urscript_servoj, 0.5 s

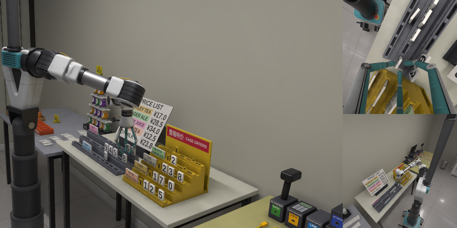R joints 57 69 -86 128 64 -76 76, 411 -305 113, 0 0 -100, 96 -26 0, 27, tips 0 -20 199, 17 10 199, -17 10 199. Torso joints 523. Base. Camera -898 -1525 774, 79 56 -24, 59 -80 6
servoj([0.9927, 1.2123, -1.4977, 2.2270, 1.1125, -1.3350, 1.3298])
rq_move(215)
set_thumb([0.000, -0.020, 0.199])
set_index([0.017, 0.010, 0.199])
set_middle([-0.017, 0.010, 0.199])
set_torso([0.523])
set_base([0.000, 0.000, 0.0000])

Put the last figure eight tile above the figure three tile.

servoj([0.9458, 1.1851, -1.5180, 2.1791, 1.0591, -1.2888, 1.3295])
rq_move(229)
set_thumb([0.000, -0.013, 0.199])
set_index([0.014, 0.008, 0.199])
set_middle([-0.014, 0.008, 0.199])
set_base([0.000, 0.000, -0.0001])
